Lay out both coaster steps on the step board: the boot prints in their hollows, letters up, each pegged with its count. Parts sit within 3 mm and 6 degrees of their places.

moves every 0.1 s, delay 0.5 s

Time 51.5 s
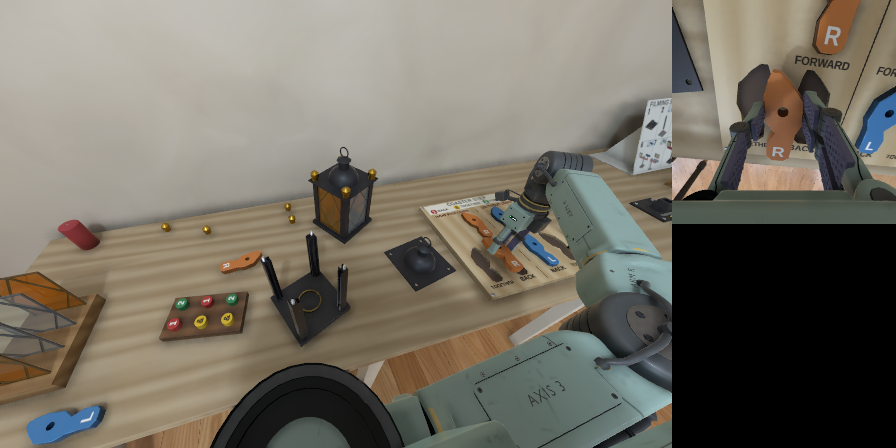C546 R616628357500600500592500538042e582573274

R506513502
R501512501
R499511500
hold
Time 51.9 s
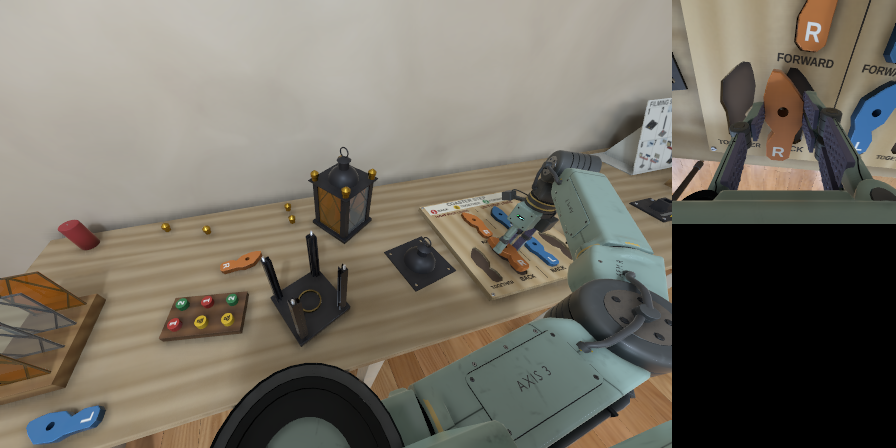C546 R624630359499600500592501538042e579575282

R500502500
hold
hold
R500502500500500500510
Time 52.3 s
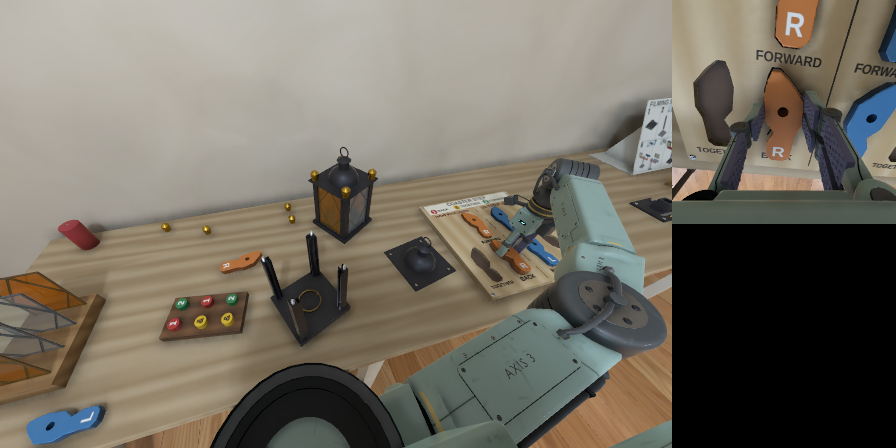C546 R626636360500600500592500538042e579577283

R500502500500500500509
hold
R501501500
R501497500
R500491500
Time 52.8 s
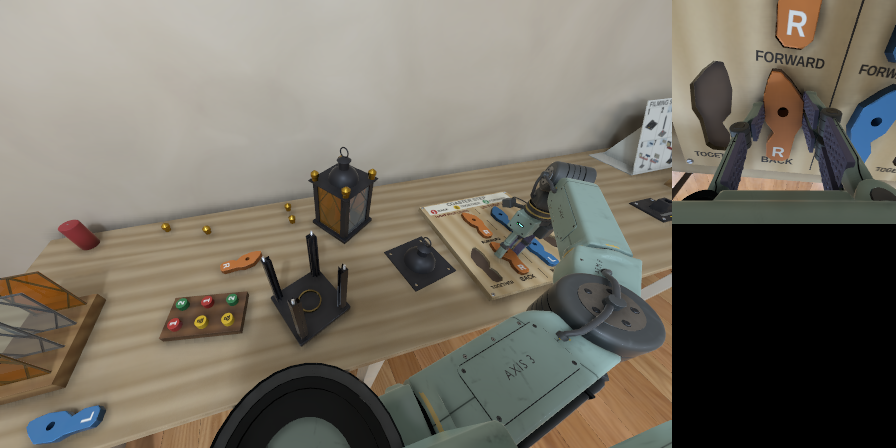C546 R626636360500600500592500538042e579577283

R494485499
R484483497
R471479494500496500505
R457473492500490501500
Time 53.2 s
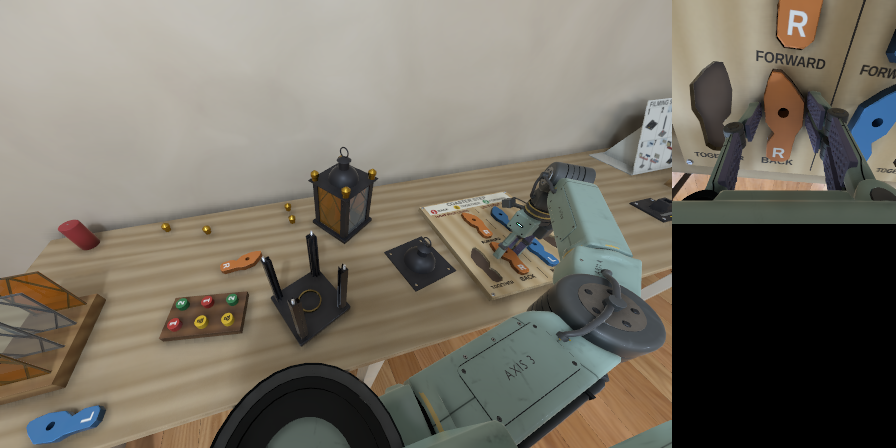C546 R626637360500600500592500538051e579577283

R447467489500483501500
R441465488500478501500
R439466487500475501500
R438467487500473501500
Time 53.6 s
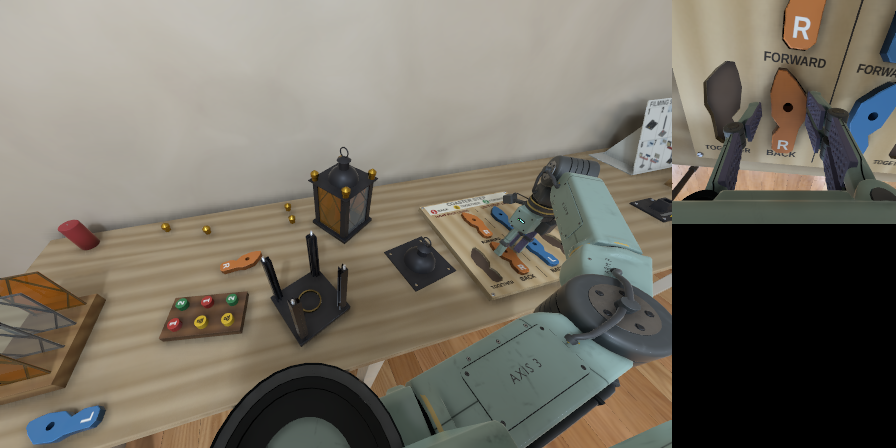C546 R622631359500600500592500539051e581573277

R436467486499471501500
R437468486499470501500
R435468485499468501500
R436470484500468501500
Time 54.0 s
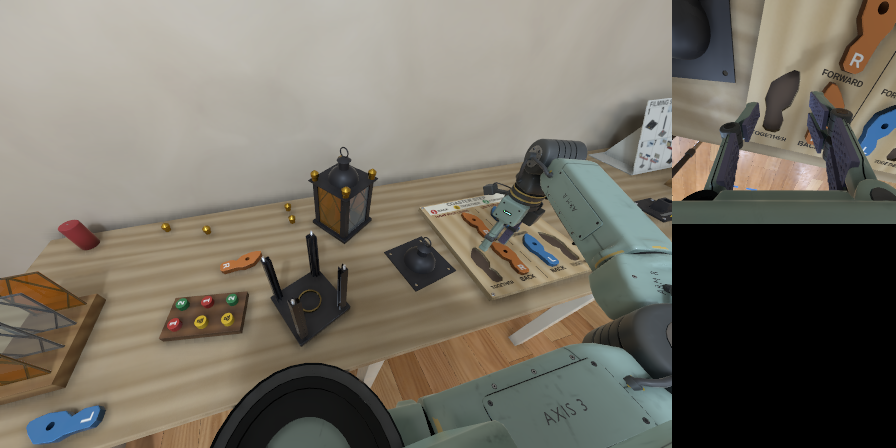C546 R600617355501600501579499561056e583566265

R436472484500467501500e494479498
R435474484499466501500e492476503
R434475483499465501500e493483509
R432477482499464501500e494491516
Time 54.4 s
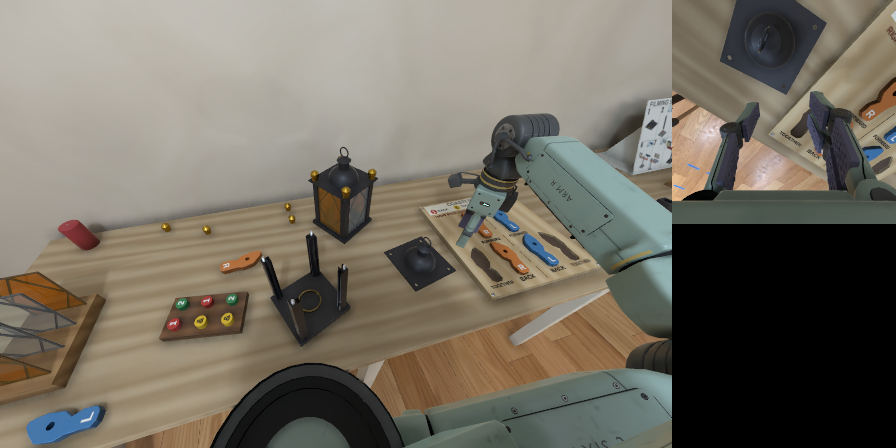C546 R577606349501600501553499585056e583561260

R433480481499463501500e494494521
R433482481499463501500e493494526
R432484479499462501500e491494532
R432488479499462501500e488494537
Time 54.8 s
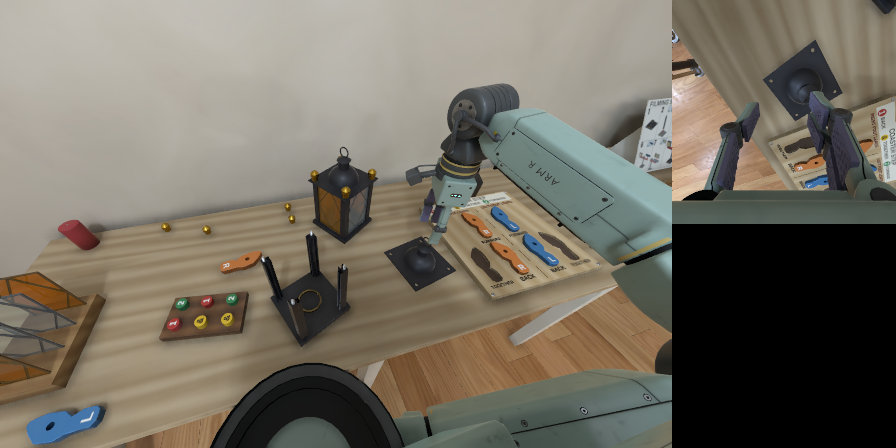C546 R547593341501600501503499600056e580551260

R430491477500461501500e484495542
R431494477500461501500e479494545
R432497475499461501500e474493549
R431500474499462501500e467498557
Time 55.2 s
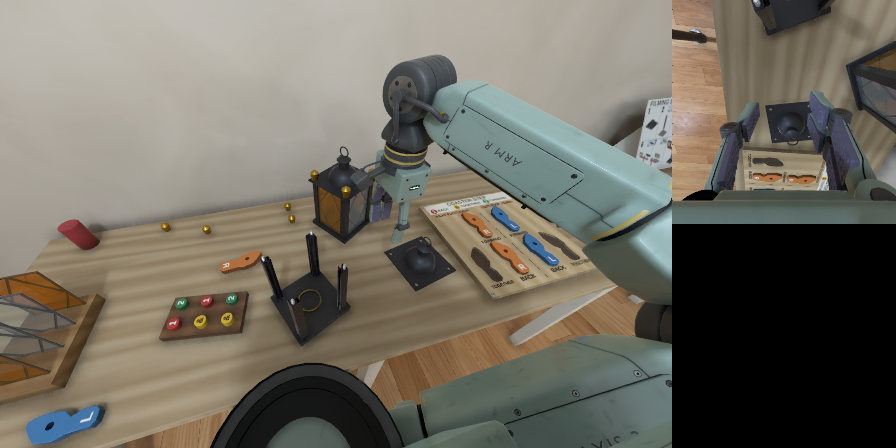C546 R520585333501600501453500588056e577548270

R432503473499462501500e460501560
R433507473499462501500e453498556
R434510472499462501500e446495551
R434514471499463501500e441496547
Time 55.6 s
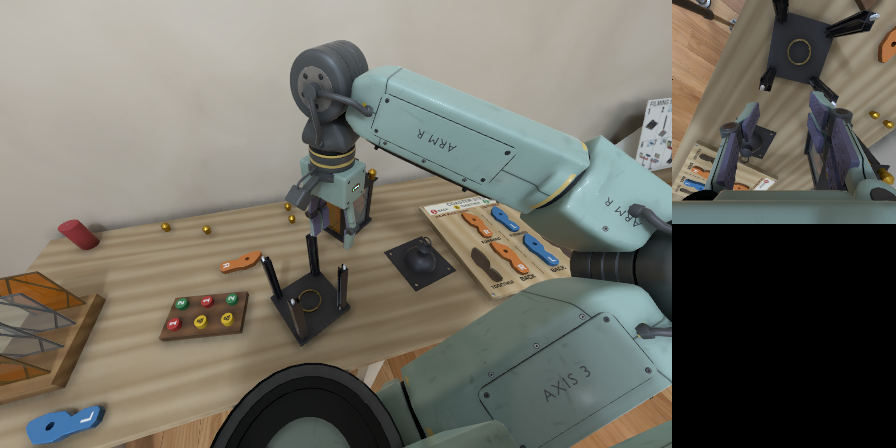C546 R492581323501600501414501550056e568544288

R434518469499462502500e434498543
R435521469500463502500e429503540
R436523469500463501500e423511538
R439525469499465501500
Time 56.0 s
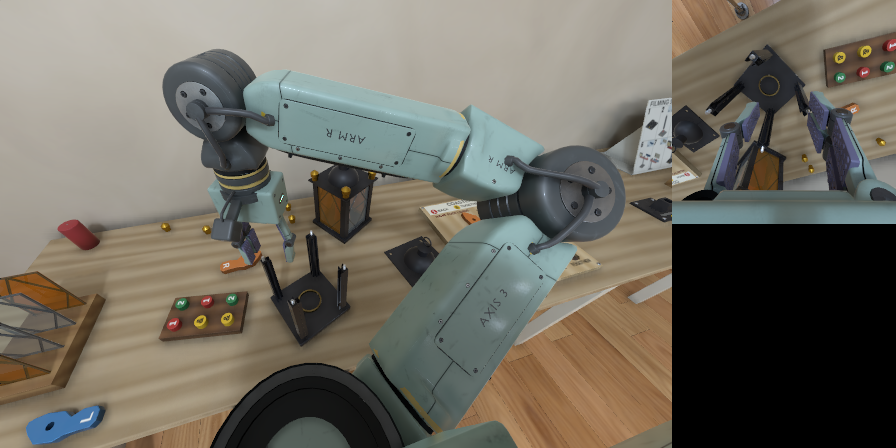C546 R465583312501600500400501499056e549543310

R440528468499466501500
R441530468500467502500
R441533468500468502500
R443534468499470501500
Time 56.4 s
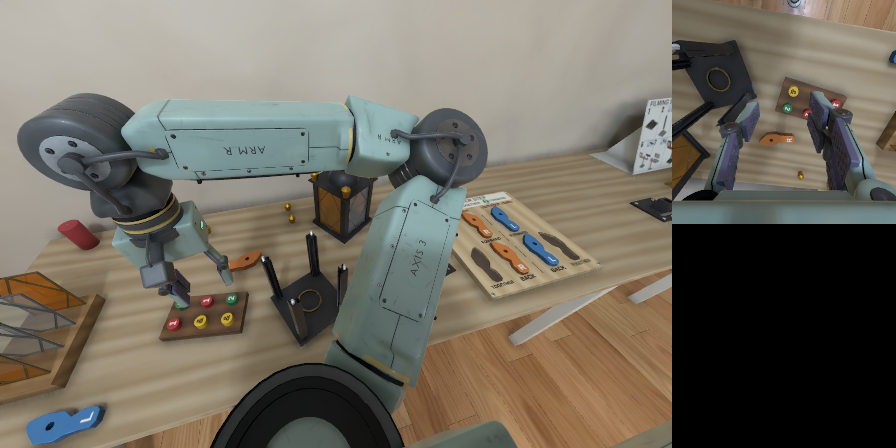C546 R438591299501600501414501449056e519543327

R443535468499470501500
R444536467500471502500
R447537468500474502500
R450537470500477501500
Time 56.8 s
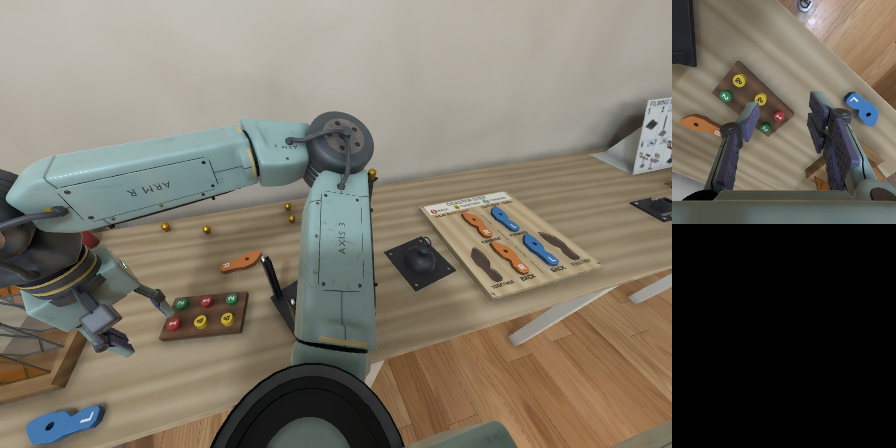C546 R415603286501600501448501415056e488549332

R454534472500481501500
R462528477500487501500
R472522483500493502500
R480516488
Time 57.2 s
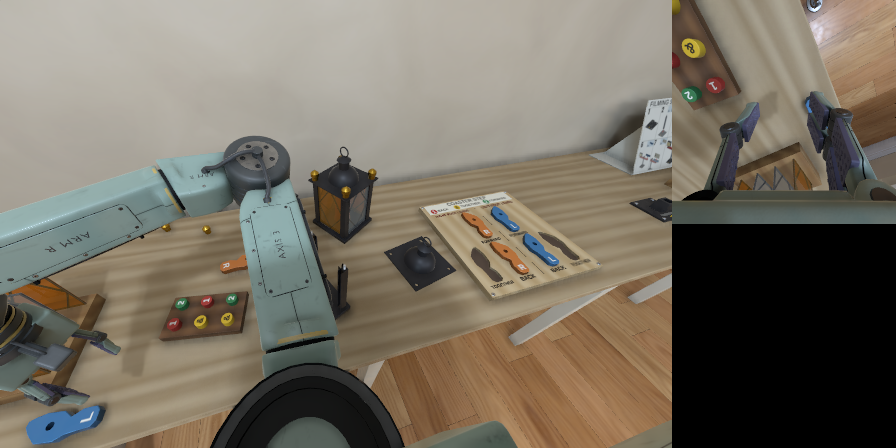C546 R392617273501600500486500401056e460558328

R488510493
hold
hold
hold
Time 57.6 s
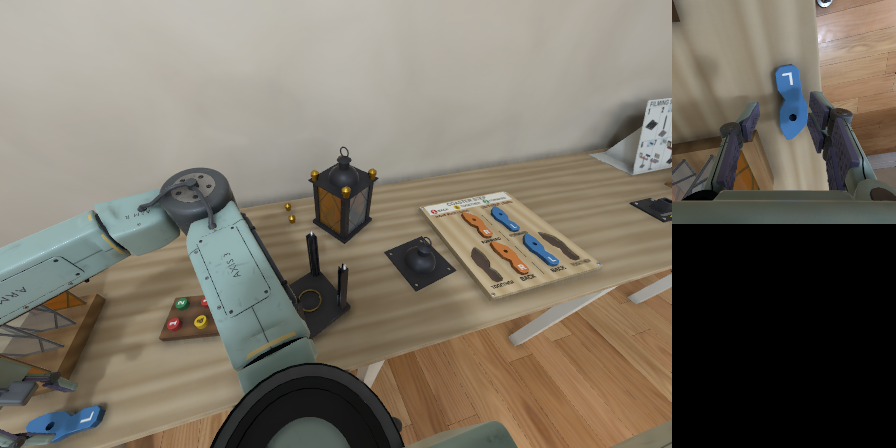C546 R375630262501600500510500400056e442566320

R499506500500499500500
R499511500
R499513500
R499510500499500500475
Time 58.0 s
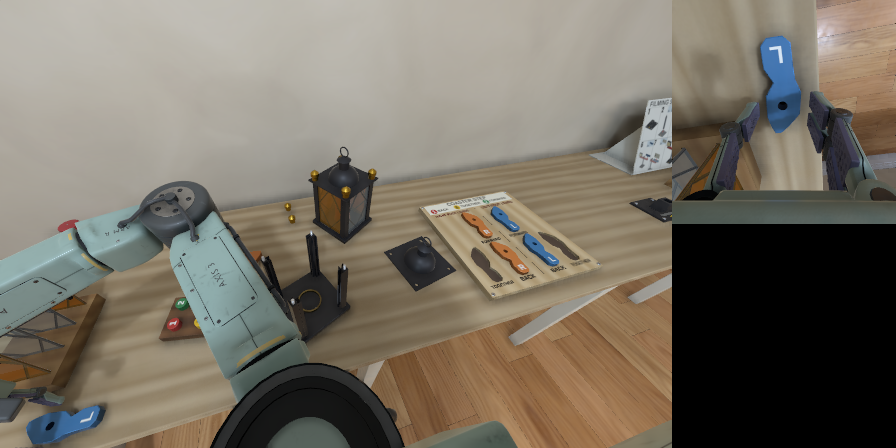C546 R371634260500600500511500401056e440567318

R500507500
R500504501
hold
hold
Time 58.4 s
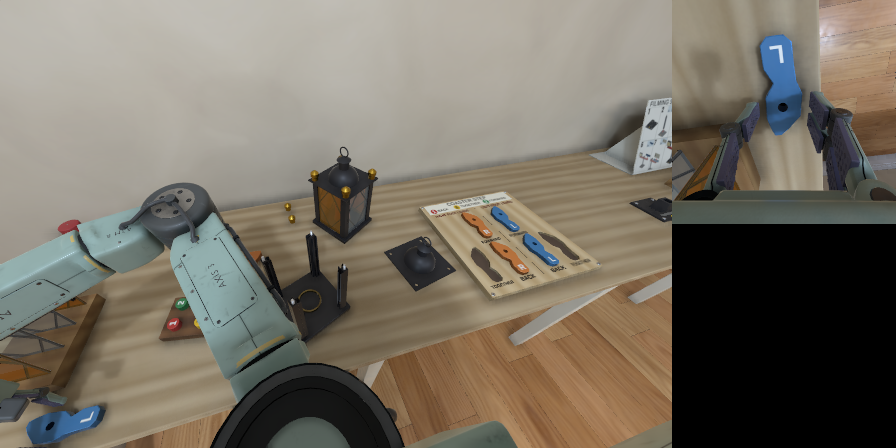C546 R371637260500600500512500401056e440569318

hold
R500490500500500500490
R502478499
R506467499501502500500
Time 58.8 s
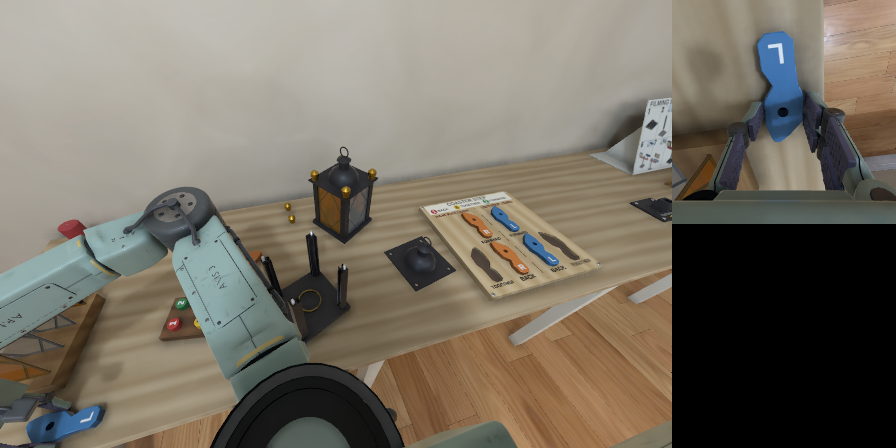C546 R371639260500600500512500401043e439570318

R511463498500504500500
R515469500500508500500
R518477502500512499500
R520486506500515499500
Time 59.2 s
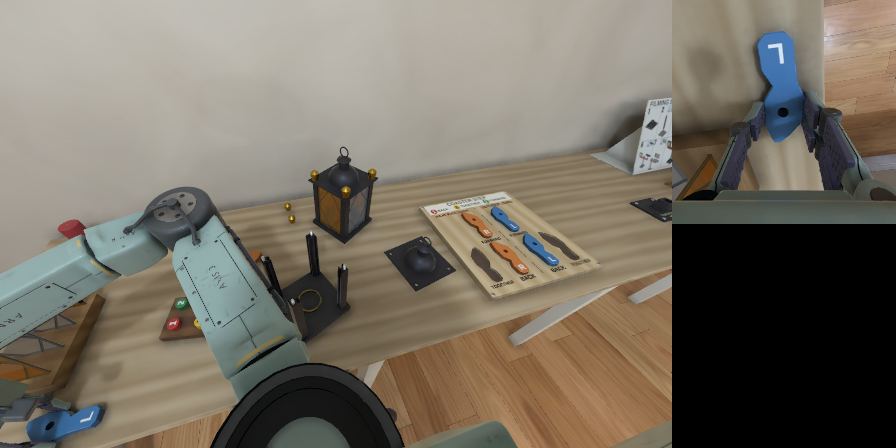C546 R371637260500600500512500401042e440568318

R523492509500514499500
R529500512500510500500
R531505513500505500500
R526507512
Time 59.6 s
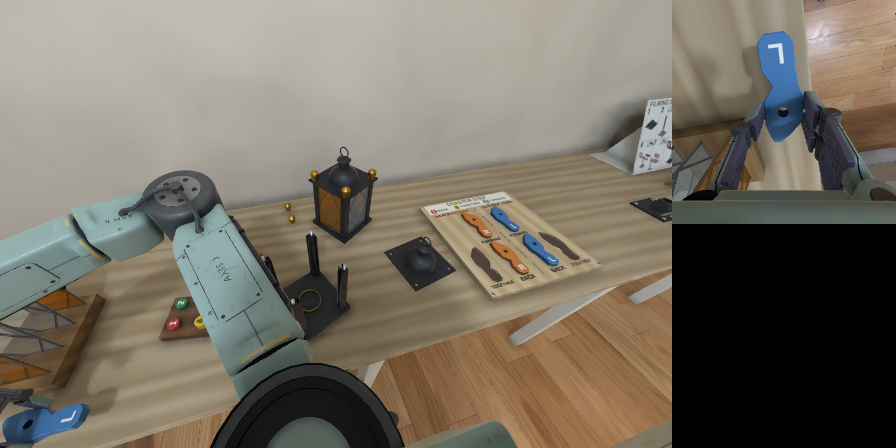C546 R376623260499600500503500400042e445561320

R517507508
R509505503
hold
hold
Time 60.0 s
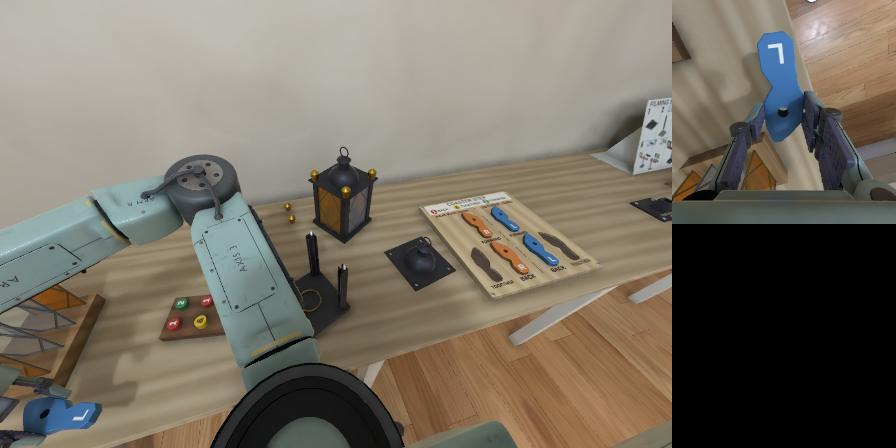C546 R386621264499600500486500401042e455559326

hold
hold
hold
B500497500
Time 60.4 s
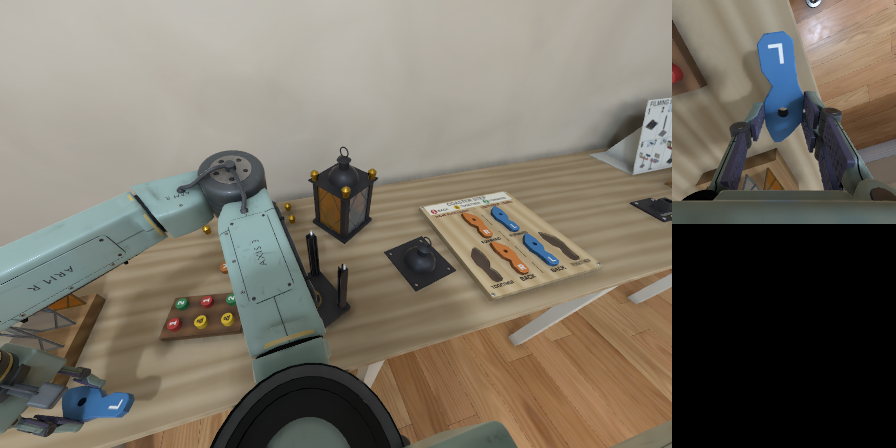C546 R393623267500600500486500401042e459560328

B500492500
B500485500
B501478500
B501472499
B501468499
B500464499
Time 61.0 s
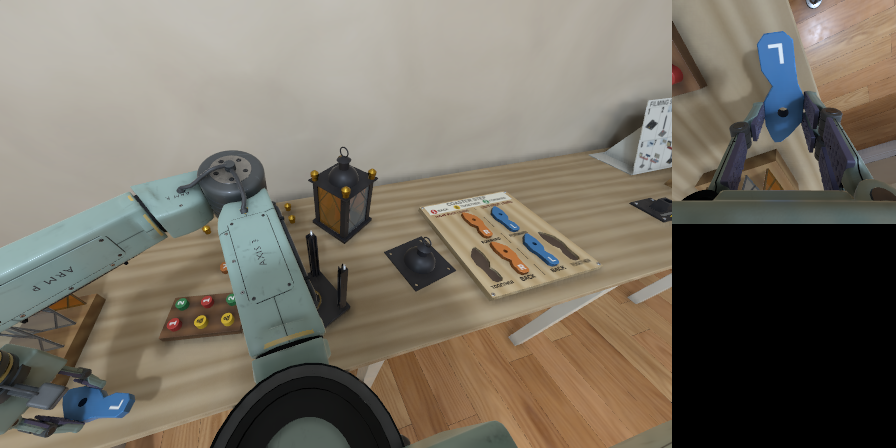C546 R393624267500600500486500401042e460560328

B501460500
B501458500
B501458499
B501457499
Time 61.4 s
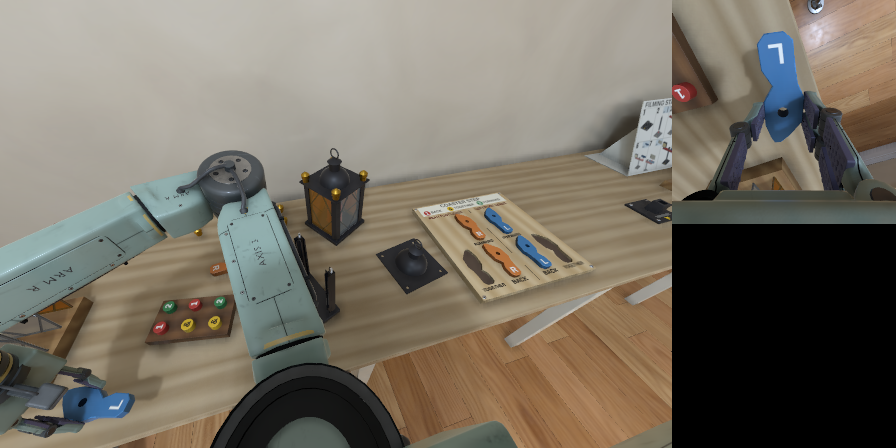C546 R393623267500600500486500401042e461559329

B501458499
B501459499
B500462499
R500500500 B500466500
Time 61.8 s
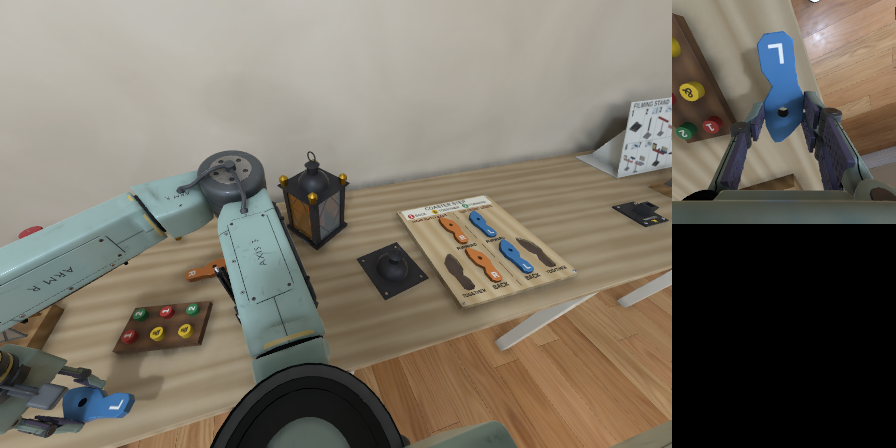C546 R393623267500600500486500401042e461560329

B500471500
B501476500
B501481500
B501488500
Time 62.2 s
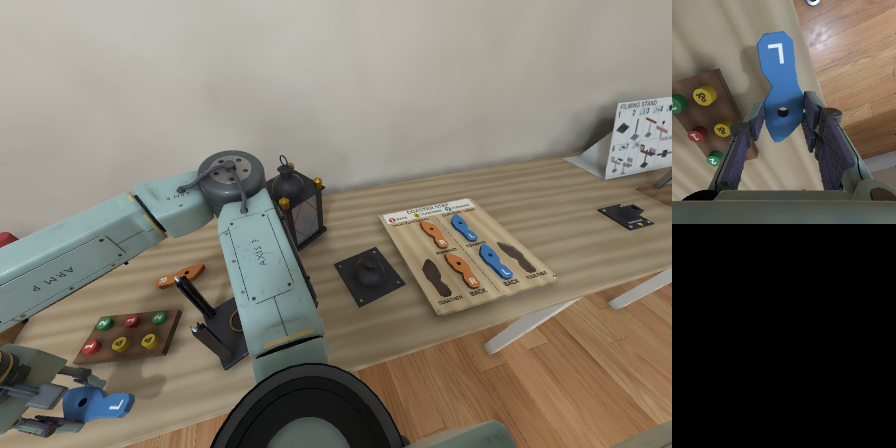C546 R393623267500600500486500401042e459560328

B500495499
hold
hold
hold
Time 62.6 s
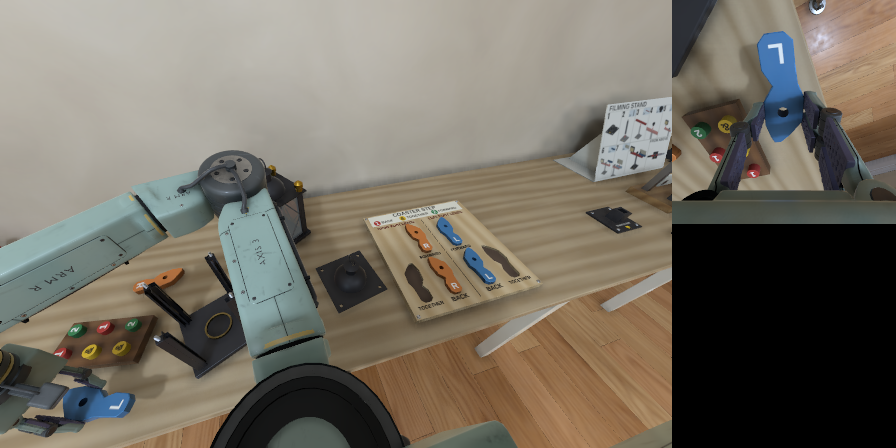C546 R393623267500600500486500401042e460560328

hold
R500489500
R501476501500501500500
R502461502500504500500
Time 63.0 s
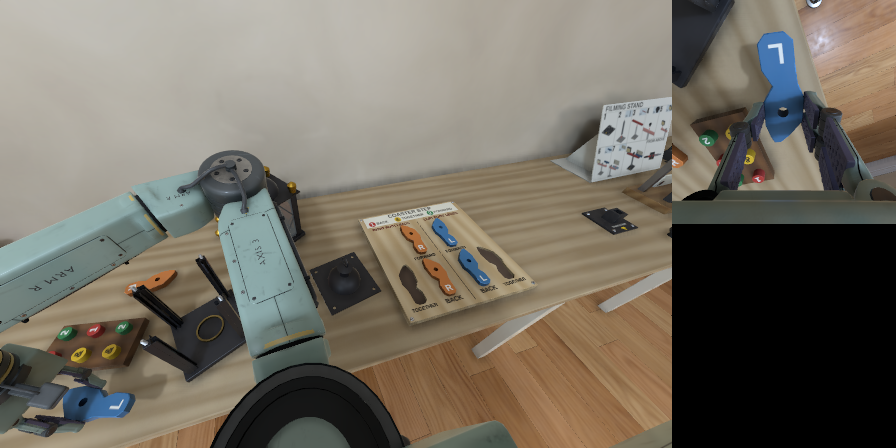C546 R393623267500600500486500401042e459560328

R505450504500507500500
R510441509500509500500
R516436514500511499500
R525441521500512499500
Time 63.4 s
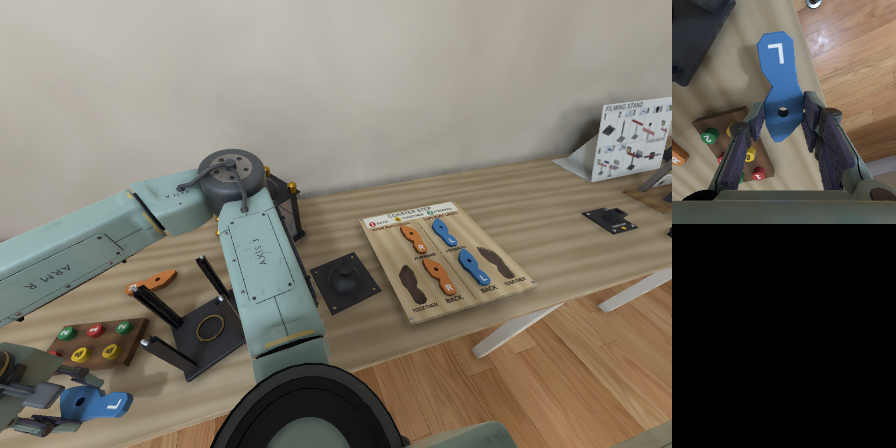C546 R393619267500600500485500401042e460557328

R534449527500513499500
R543463534500513499500
R550475538500514499500
R555488540500515499500e568505507
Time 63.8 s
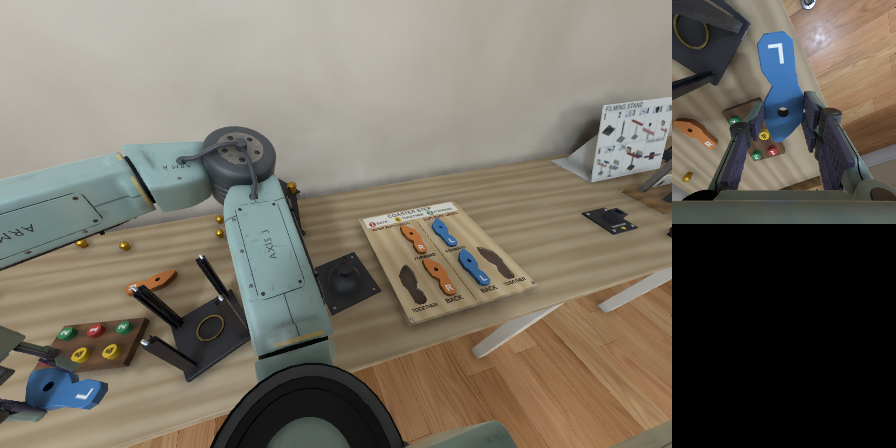C546 R396599269499600500475500403042e464550327

R557497539500515499500e569510503
R559504538500515499500e570517500
R560508536500516499500e573517493
R560511533500516499500e577509480
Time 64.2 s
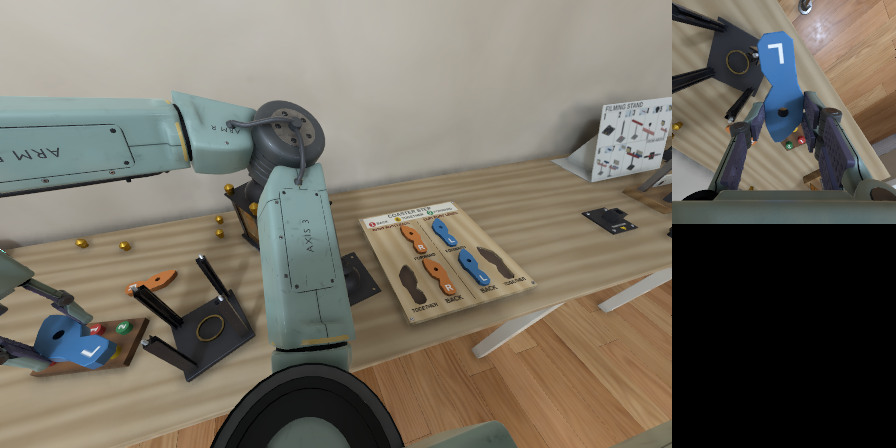C546 R413579283499600500456500410042e488542330

R562512531500516499500e580502467
R562513529500516499500e575505461
R562515527500516499500e570507454
R564516525500516499500e564509449
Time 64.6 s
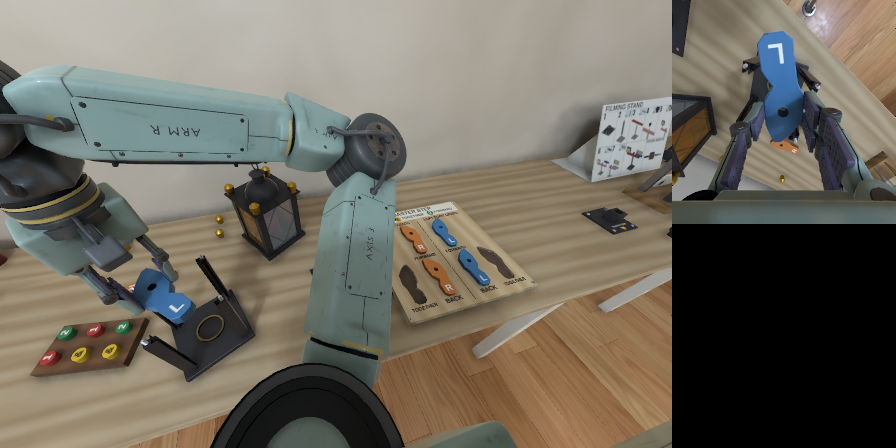C546 R437579299499600500437499422042e517548329

R564515523500515499500e558504441
R565516522500515499500e552503436
R565516521501514499500e542503436
R566515520501514499500e534506439
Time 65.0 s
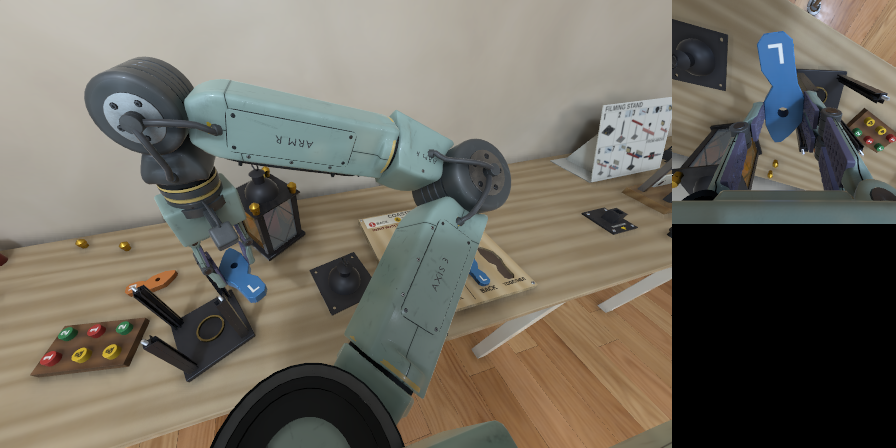C546 R463585311499600500421499439042e549551314

R566515520500514499500e527504441
R565518520500513499500e520510451
R565521520500512499500e516517461
R561527518501511499500e514524468
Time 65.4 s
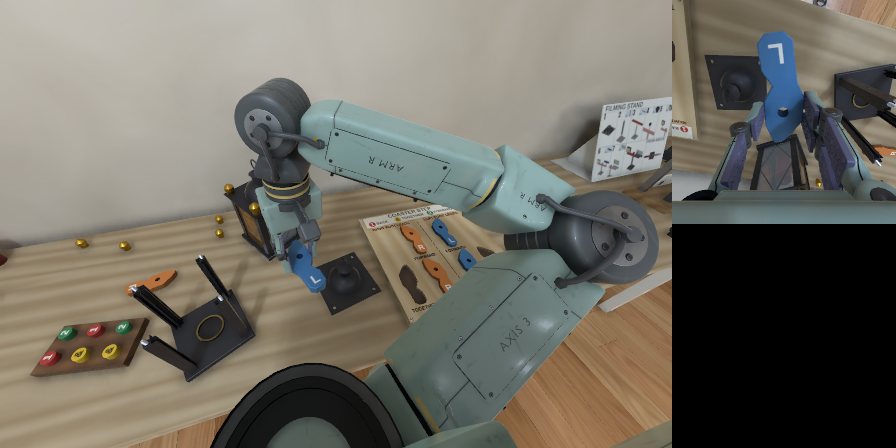C546 R489591321499600500410499456042e571554290

R557534516501510499500e511525473
R546542513501506499500
R535547510500503499500
R522547507
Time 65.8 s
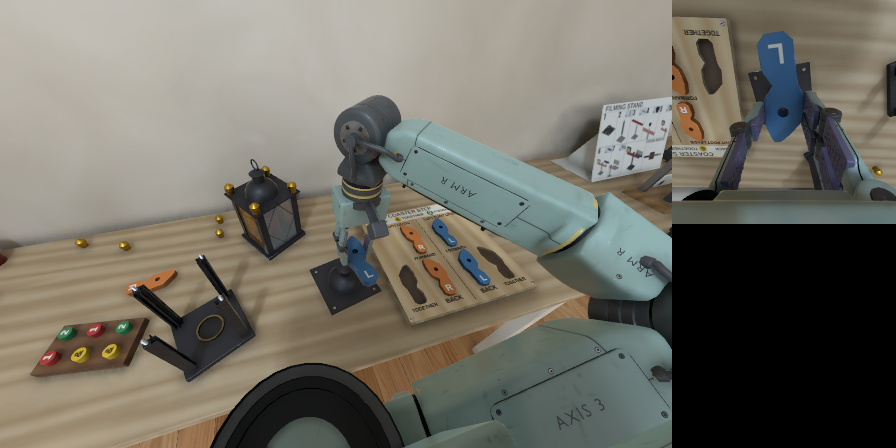C546 R513597328499600499404499472042e579556273

R510539504
R503529502
R501519501
R500510500
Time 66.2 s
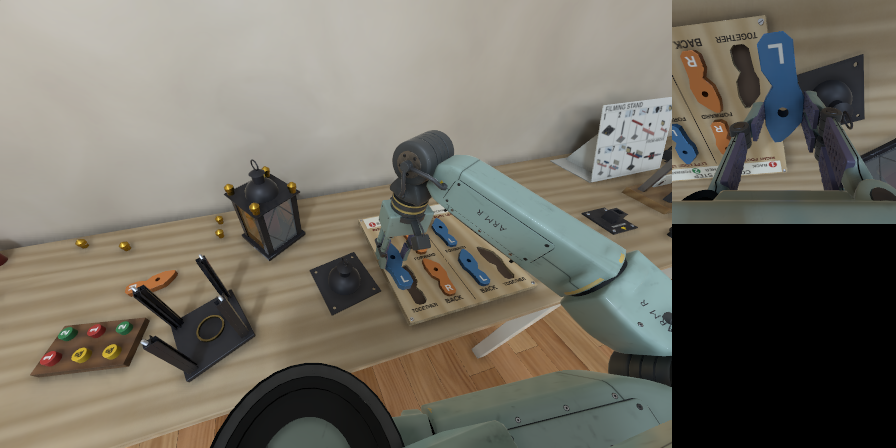C546 R536615334499600500401499484042e585570260

hold
hold
hold
R511501503
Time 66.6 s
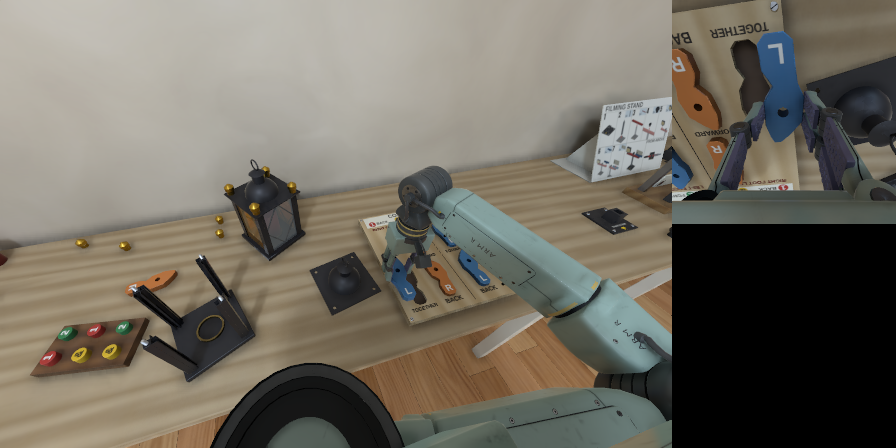C546 R539627335500600500401500484042e585577259

R521502505
R526507506
R523511506
R514513504
R506513501
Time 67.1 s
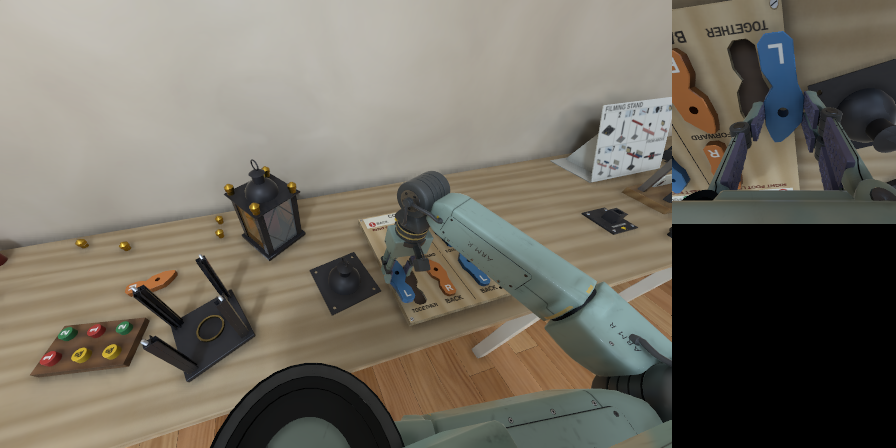C546 R539628335500600500401500484042e585577258

R501512500
R499510500
R499506500
R500502500
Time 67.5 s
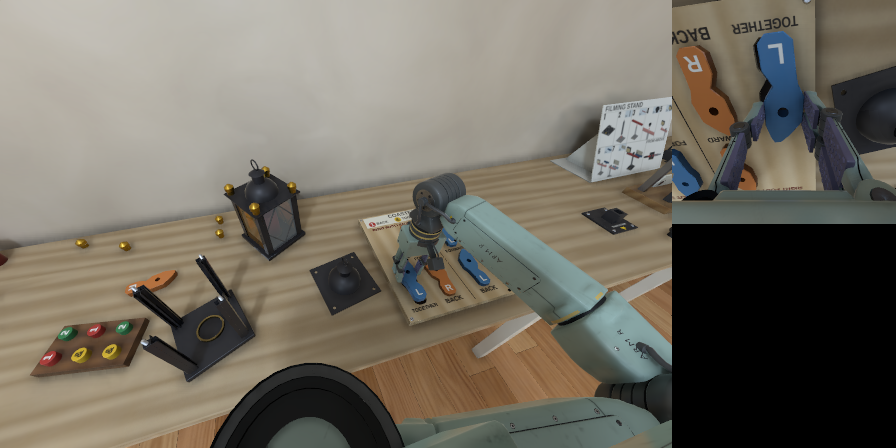C546 R549632338500600500401500484042e586580256

hold
hold
R500501500500500500510
R500501500500500500509
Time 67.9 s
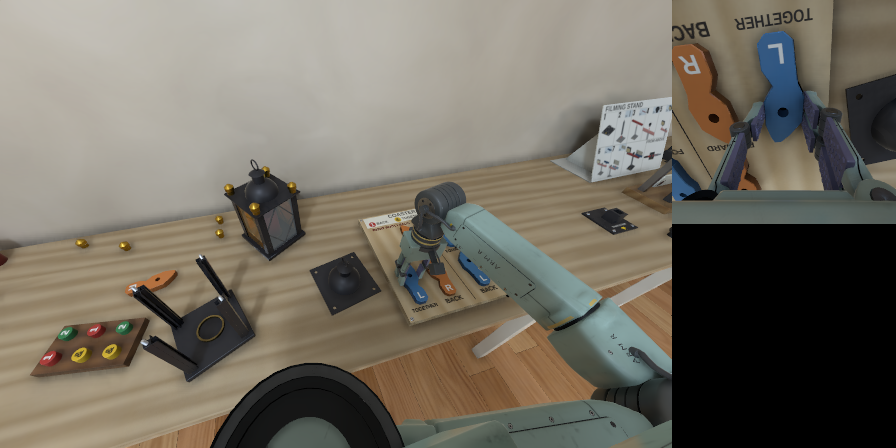C546 R549636338500600500401500484042e586582256

hold
hold
R500494500
R500484500
R495470500501500500505
